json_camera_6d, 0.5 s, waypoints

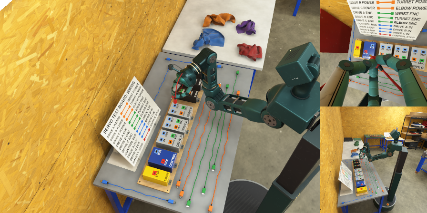R 72 -60 1455, -47 66 59, 59 -27 77, 2, tips 0 -1 147, 12 7 152, -12 7 152. Base. Camera 1556, -5 -62 -78
{"arm": {"position": [0.072, -0.060, 1.455], "rotation": [-0.664, -0.700, 0.264, 0.586, -0.267, 0.765], "gripper": 0.002, "thumb": [0.000, -0.001, 0.147], "index": [0.012, 0.007, 0.152], "middle": [-0.012, 0.007, 0.152]}, "base": [0.000, 0.000, 0.000]}

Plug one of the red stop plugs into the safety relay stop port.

{"arm": {"position": [0.054, -0.007, 1.456], "rotation": [-0.677, -0.690, 0.255, 0.570, -0.273, 0.775], "gripper": 0.005, "thumb": [0.000, 0.004, 0.143], "index": [-0.012, -0.007, 0.136], "middle": [0.012, -0.007, 0.136]}, "base": [0.000, 0.000, -0.001]}
